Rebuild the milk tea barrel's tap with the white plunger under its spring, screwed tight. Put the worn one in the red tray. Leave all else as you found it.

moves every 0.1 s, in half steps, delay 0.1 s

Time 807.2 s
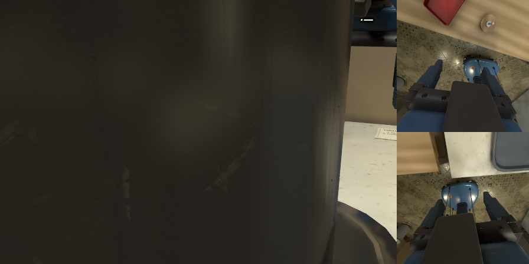C517 R560541410500600500597500475094e561505334 L446541457500600500597500475094e454499380

hold
B502503499
B507511497
B513521494
B520531491
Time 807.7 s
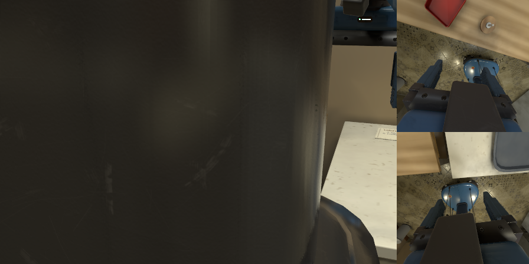C517 R559541411500600500597500474094e560506335 L446540459500600501597501474094e453499381

B526540489
B530546488
B532550487
R499500502 B532551486
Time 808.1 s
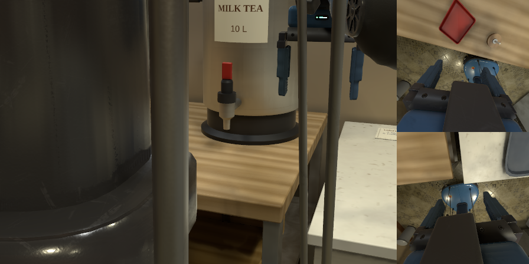C517 R547541427500600500596500471094e548506348 L436541479500600500596500471094e442499398

B532549485
B530546486
B526541488
B521534490
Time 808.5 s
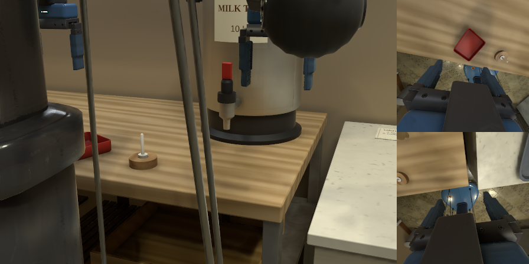C517 R534541444500600500594500467094e532505366 L425541501500600500594500467094e428499420

B516525493
B510515496
B504506499
L506492492
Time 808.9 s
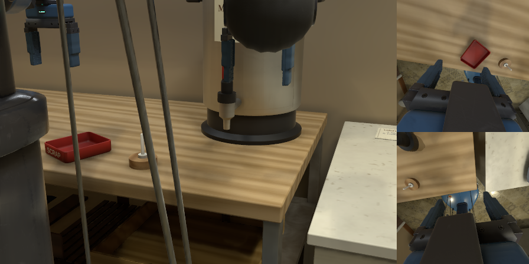C517 R529541452500600499594499465094e523505375 L421542511500600500594499465094e421499432

hold
hold
hold
hold
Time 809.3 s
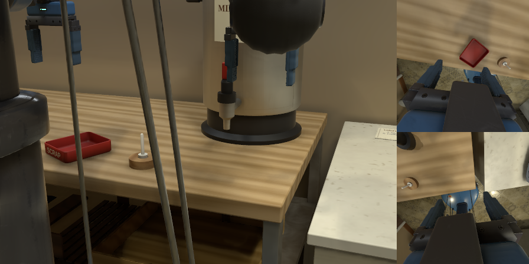C517 R530541451500600500594500465094e523505375 L422540509500600500594500465094e421499432

R494496517500510500468 L510504502500500500460 B500500500
R492492527500522500500 L529504498500500500460
R490488535500530500500 L551504495500500500460
R489486541500534500500 L569506495
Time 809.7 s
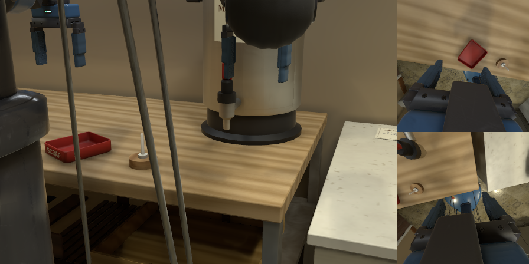C517 R528540456500600500589500455083e523505378 L426542510500600500594500465089e422499432

R490488546500536500500 L581510496500500500460
R486490549500536500500 L589512498500500500463
R483490550500536500500 L592512497
R485490550500536500500 L590512496
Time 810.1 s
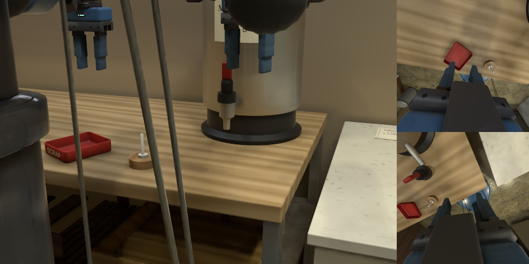C517 R525537466500600499573499432062e523502388 L445544509499600500594501465032e428499432

R487490547502534501500 L582510494
R487492542502534501500 L571508494
R487494542500536500500 L552504498
R488496545500536500500 L531502499
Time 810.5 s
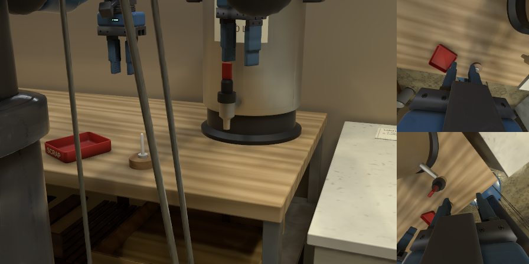C517 R522536476500600499552500415062e522497398 L462546508499600500594501465030e435498433

R487498547501536498500 L514502498499500497500
R484498548503536499500
R484498548502536501500
R485498546500534500500
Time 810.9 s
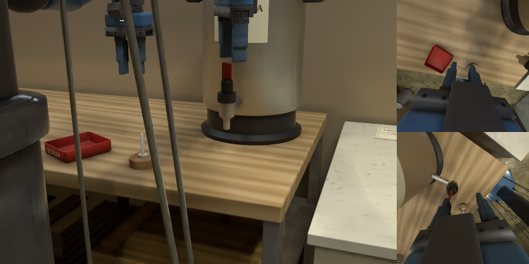C517 R520535485500600500530499404062e521492407 L465547508500600500594500465030e436497434

R488498539500528500500
R493498530502522501500
R497500516502512501500 L500500500
R498500504500504500500
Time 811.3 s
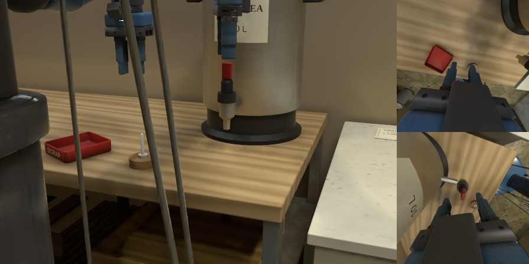C517 R517535495500600500506500400062e520486415 L465547508500600500594499465030e436497434

hold
hold
hold
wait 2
R501516498
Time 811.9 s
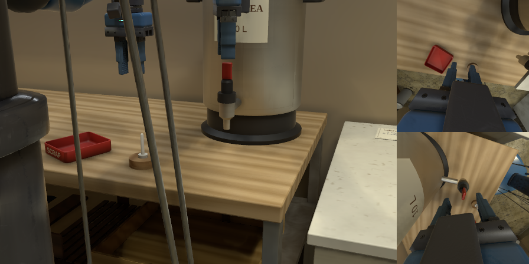C517 R517535495500600499506499400062e520485416 L465547508501600500594499465030e436497434

R504534497
R504554495502500501500
R502570496
R501566498
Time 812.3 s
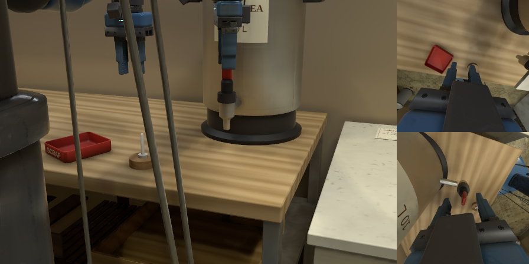C517 R517541495500600500506500400062e520486415 L465547508501600500594499465030e436497434

R500552500
R500540500
R501530498
R500516500
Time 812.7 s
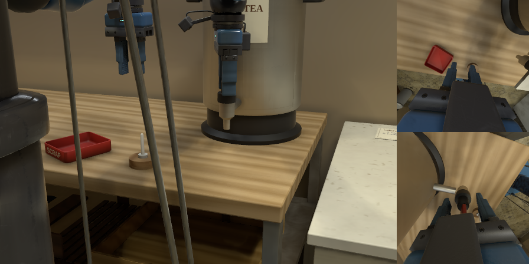C517 R518555494500600500506500400062e520486415 L465547508500600500594499465030e436497434

R500504500
hold
R500498500500500500460
R500498500500500500460
R500498500500500500460
hold
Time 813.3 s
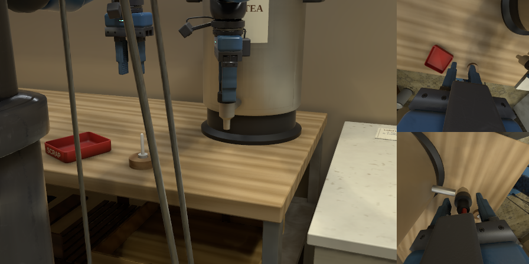C517 R518557494500600500506500400062e520486415 L465547508501600500594499465030e436497434

hold
R498500499500500500460
R498500499500500500461
hold
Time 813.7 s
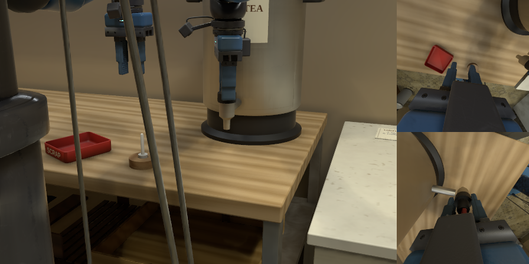C517 R518557494500600500506500400039e520486415 L465547508501600500594499465030e436497434

hold
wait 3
R500500500500454500500
R500500500500408500500
R500500500501392498500
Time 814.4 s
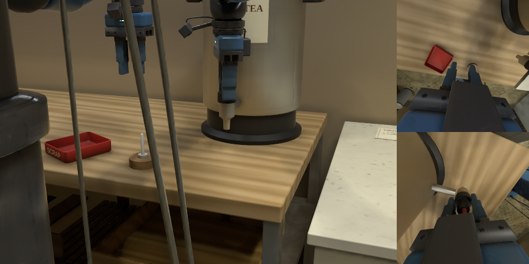C517 R518557494500600500510500401039e520485415 L465547508500600500594499465030e436497434

R500500500501390498500
R498500499500390500500
R498500499500390500500
R501500498500390500500
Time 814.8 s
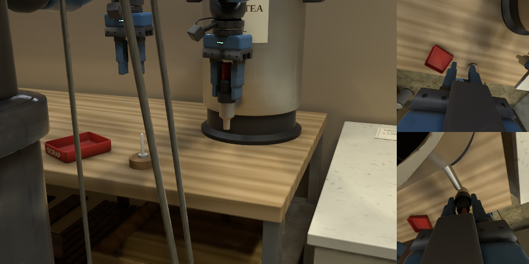C517 R518557494500600500585500448039e520486415 L465547508501600500594499465030e436497434

R501500498500392500500
R501500498500392500500
R501500498500392500500
R501500498501390498500
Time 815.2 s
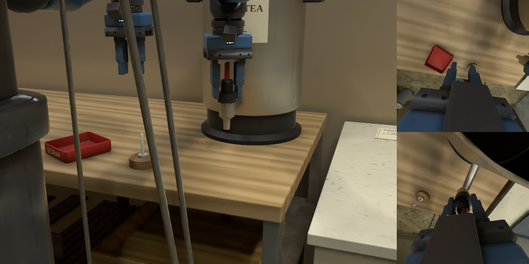C517 R518557494500600500596500528039e520486415 L465547508501600500594499465030e436497434

R501500498501390498500
R501500498501392498500
R501500498501392498500
R501500498501390498500
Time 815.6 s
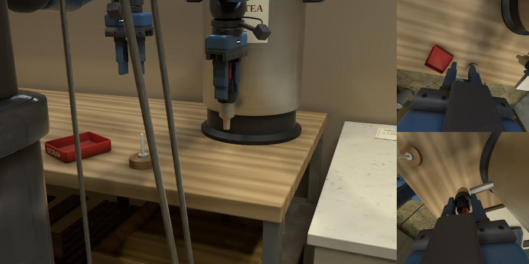C517 R517557494500600500543500590039e520486415 L465547508501600500594499465030e436497434

R501500498501398498510
R500500500500438500500
R502500501500478500500
hold
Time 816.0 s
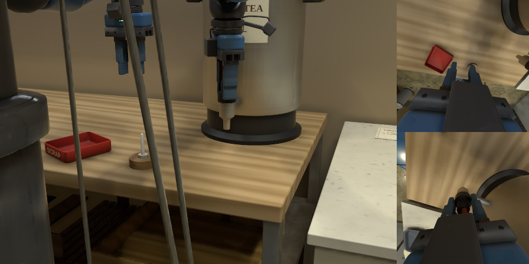C517 R517557494500600500477500597040e520485416 L465547508501600500594499465030e436497434

R500498500503508499500
R498498499502546501500
R498500499500584500500
R500500500500602500500
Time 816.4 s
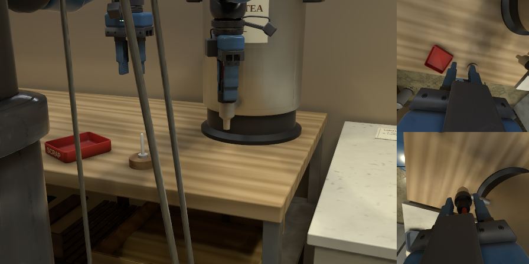C517 R518557494500600501482499598049e520486415 L465547508500600500594499465030e436497434

R500500500500606500500
R500500500500606500500
R500498500500604500500
R500498500499604502500
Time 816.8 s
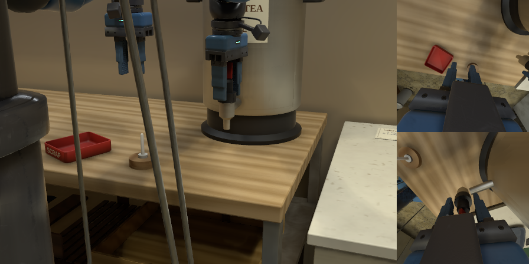C517 R518557494500600500563499577049e520486415 L465547508501600500594499465030e436497434

R500498500499604502500
R501500498500604500500
R500500500500604500500
R500500500500604500500
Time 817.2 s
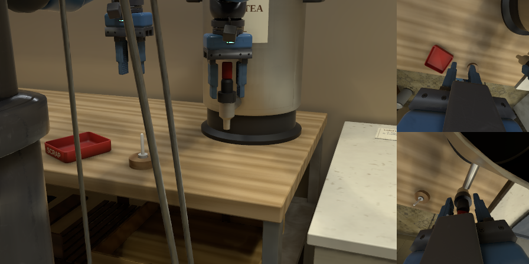C517 R518557494500600500600500508049e520486415 L465547508501600500594499465030e436497434

R500498500500606500500
R500498500500606500500
R500500500500604500500
R500500500502604501500
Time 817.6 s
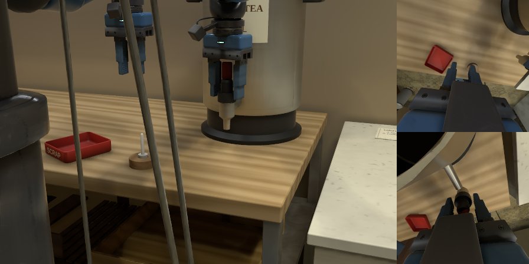C517 R518557494500600500575500434049e520485415 L465547508501600500594499465030e436497434

R498498499502604501500
R499498497500604500500
R501500498500606500500
R500500500500606500500
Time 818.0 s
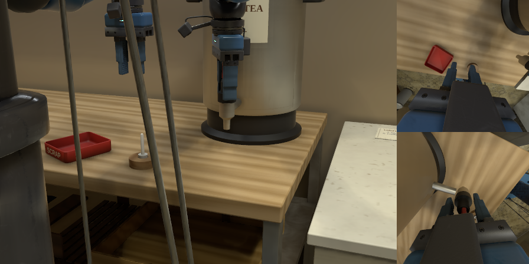C517 R518557494500600500505500400049e520486415 L465547508501600500594499465030e436497434

R500500500499598502500
R500500500500560500500
hold
hold
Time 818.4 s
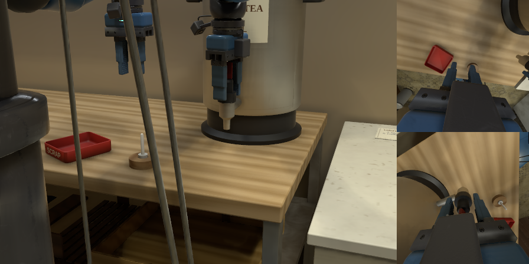C517 R518557494500600500442500418049e520486415 L465547508501600500594499465030e436497434

R500498500500500500460
R500498500500500500460
R500500500500500500460
hold
R500500500502500501460
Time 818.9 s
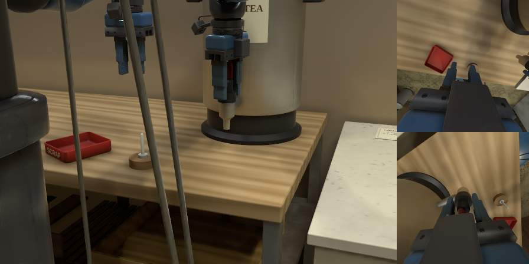C517 R518557494500600500441500419040e520485415 L465547508501600500594499465030e436497434

hold
R500500500500500500500
hold
hold
hold
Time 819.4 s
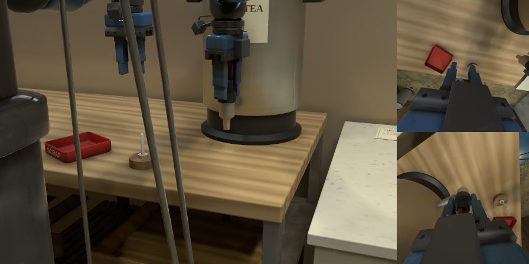C517 R518557494500600500441500419039e520486415 L465547508501600500594499465030e436497434

hold
R500500500500454500500
R500498500500410500500
R500498500500398500500
R500498500500396500500
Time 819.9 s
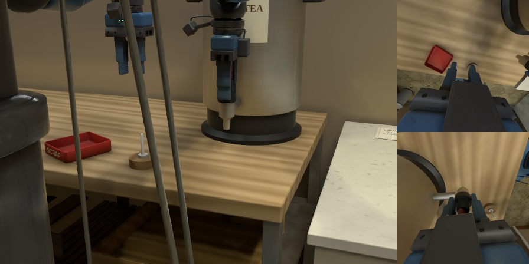C517 R518557494500600500481500402039e520486415 L465547508501600500594499465030e436497434

R500498500501394498500
R500498500501396498500
R500500500500396500500
R500500500500396500500
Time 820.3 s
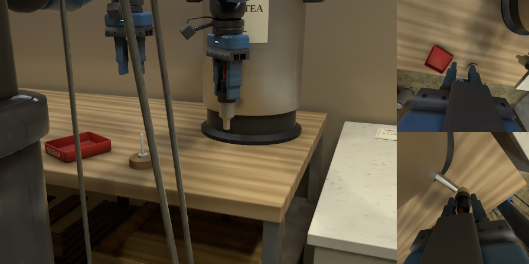C517 R518557494500600500557500418039e520486415 L465547508501600500594499465030e436497434

R500500500500394500500
R500500500500394500500
R500500500500396500500
R500500500500396500500
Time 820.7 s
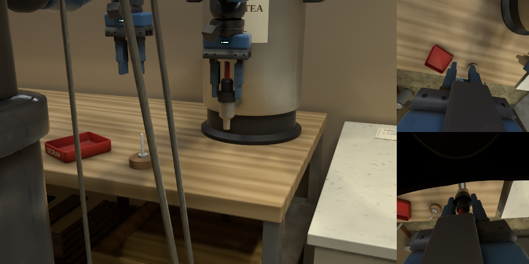C517 R518557494500600500599500485039e520486415 L465547508501600500594499465030e436497434

R500500500500396500500
R500500500501394498500
R500500500501394498500
R500500500500396500500
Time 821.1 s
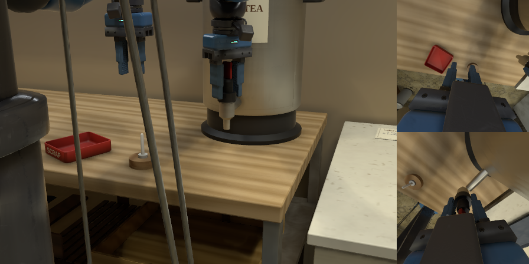C517 R518557494500600500580500560039e520486415 L465547508501600500594499465030e436497434

R500500500500396500500
R500500500501394498500
R500500500501396498500
R500500500500402500510
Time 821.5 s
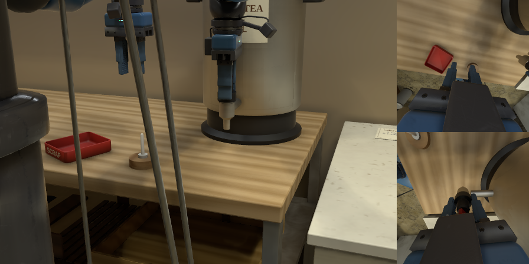C517 R518557494500600500512500599039e520485415 L465547508501600500594499465030e436497434

R500500500500438500500
hold
hold
R500498500502508501500
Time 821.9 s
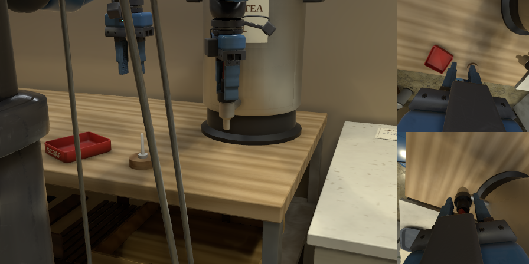C517 R518557494500600500475500597049e520485416 L465547508501600500594499465030e436497434

R500498500502544501500
R501500498500584500500
R501500498500602500500
R500500500500604500500
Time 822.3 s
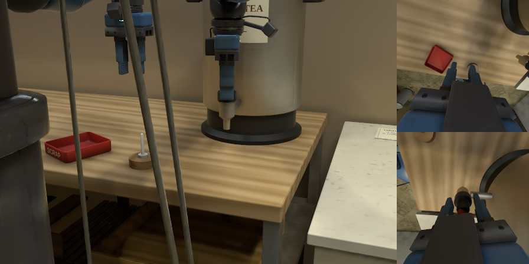C517 R518557494500600501508500600049e520486415 L465547508501600500594499465030e436497434

R500500500500604500500
R498500499500604500500
R499500497499604502500
R501498498499606502500
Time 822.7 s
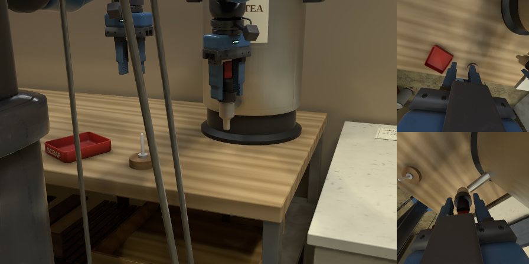C517 R518557494500600501577499563049e520486415 L465547508501600500594499465030e436497434

R500498500500606500500
R500500500500604500500
R500500500500604500500
R500498500500604500500
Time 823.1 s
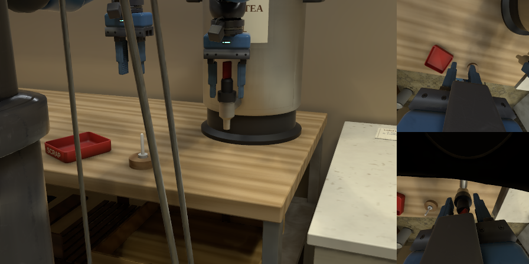C517 R518557494500600500598500478049e520486415 L465547508501600500594499465030e436497434

R500498500500604500500
R500500500502604501500
R500500500502604501500
R501500498499604502500
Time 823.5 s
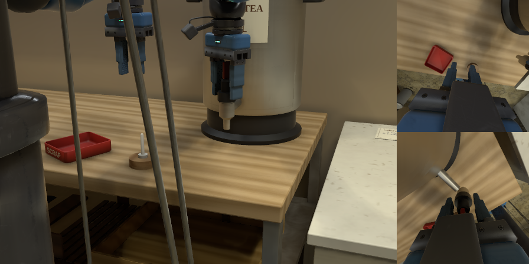C517 R518557494500600501552500415049e520486415 L465547508501600500594499465030e436497434

R501498498499606502500
R500498500500606500500
R500500500500604500500
R498500499500596500500
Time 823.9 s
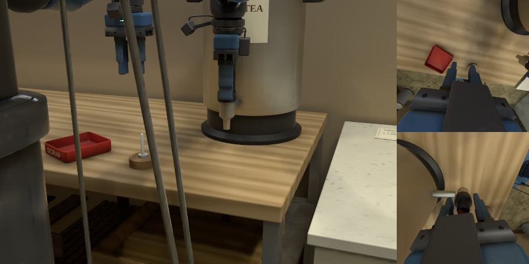C517 R518557494500600500475500403049e520486415 L465547508500600500594499465030e436497434

R498500499500560500500
R500500500500520500500
hold
R500498500500500500460
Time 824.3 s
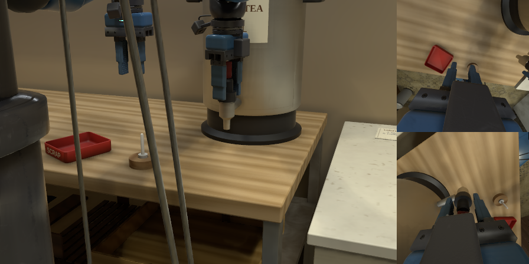C517 R518557494500600500442500419049e520486415 L465547508501600500594499465030e436497434

R500498500500500500460
R500498500500500500460
hold
R500500500500500500460
R500500500500500500490
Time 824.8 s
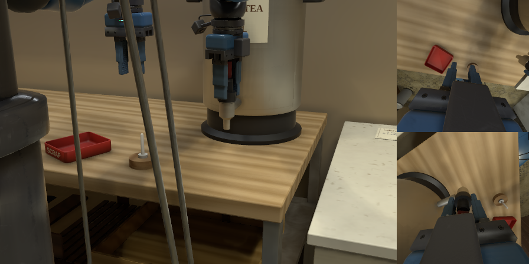C517 R518557494500600500442500419039e520486415 L465547508501600500594499465030e436497434

R500500500500500500490
R500500500500500500490
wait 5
R500500500500454500500
R500500500500410500500
R500500500500396500500
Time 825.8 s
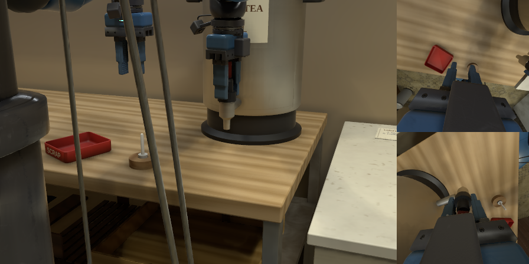C517 R518557494500600500445500416038e520485415 L465547508501600500594499465030e436497434

R500500500500396500500
R500500500500396500500
R500500500500396500500
R500500500500394500500
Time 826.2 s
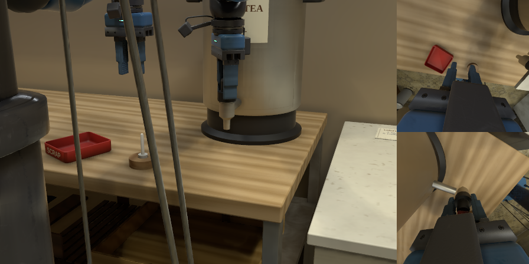C517 R518557494500600500531500405038e520485415 L465547508501600500594499465030e436497434

R500500500500396500500
R500500500500396500500
R500500500500394500500
R500500500500394500500
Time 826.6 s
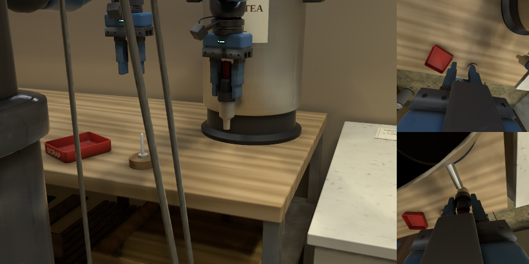C517 R518557494500600500590500456038e520485416 L465547508501600500594499465030e436497434

R500500500500396500500
R500500500500396500500
R500500500500396500500
R500500500500394500500
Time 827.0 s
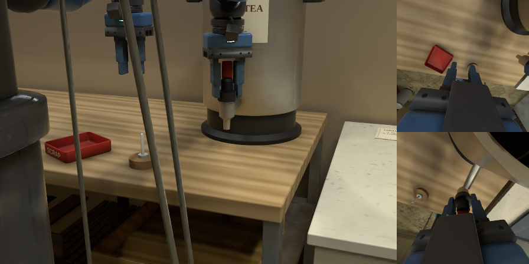C517 R518557494500600500594500534038e520485415 L465547508501600500594499465030e436497434

R500500500500394500500
R500500500500396500500
R500500500500396500500
R500500500500394500500
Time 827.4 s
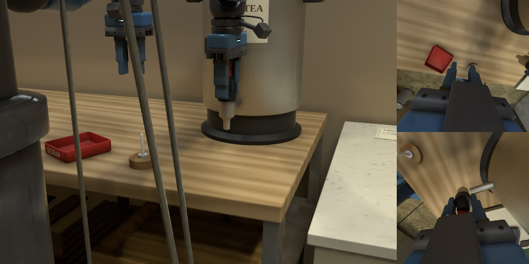C517 R518557494500600500541500591038e520485415 L465547508501600500594499465030e436497434

R500500500500402500511
R500500500500440500500
R500500500500480500500
hold
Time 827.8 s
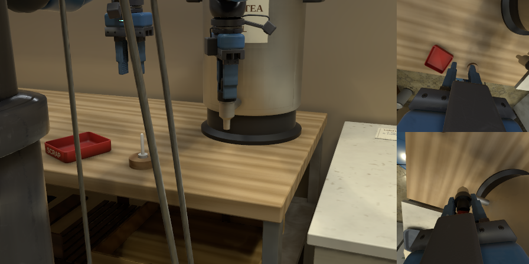C517 R518556494500600500477500597038e520486415 L465547508501600500594499465030e436497434

hold
hold
R500500500500508500500
R501500498500544500500
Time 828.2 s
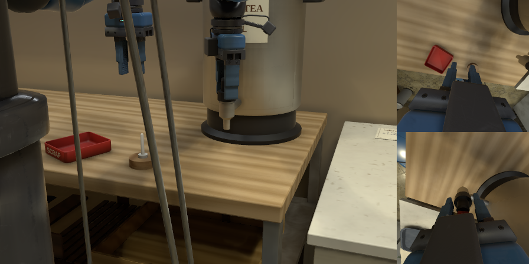C517 R518557494500600500475500597049e520486415 L465547508501600500594499465030e436497434

R501498498502584501500
R500498500500600500500
R500500500500604500500
R500500500500604500500
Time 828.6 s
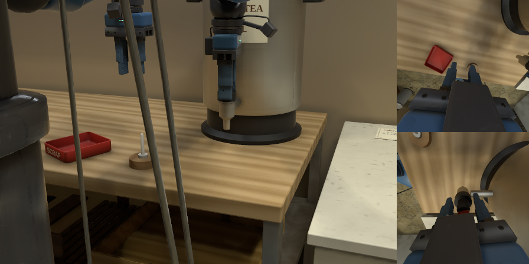C517 R518557494500600500528500596049e520486415 L465547508501600500594499465030e436497434

R499500497500606500500
R500498500500606500500
R500500500500604500500
R500500500500604500500
